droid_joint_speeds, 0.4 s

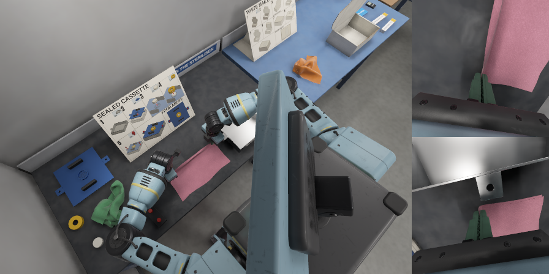R joints 86 24 -108 89 79 -67 -22, 439 -111 27, -1 0 -100, -100 -2 1, 2. L joints 69 33 -84 93 65 -82 -31, 439 163 28, 0 1 -100, -100 2 0, 2. Torso joints 514. Base. Camera 114 233 1089, 31 -29 -91, -65 -76 2

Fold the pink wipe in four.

[-0.03, -0.04, 0.01, -0.12, 0.01, 0.02, -0.08, 1.00, -0.01, -0.05, 0.00, -0.13, 0.00, 0.04, -0.07, 1.00, 0.000, 0.000, 0.000, 0.000]
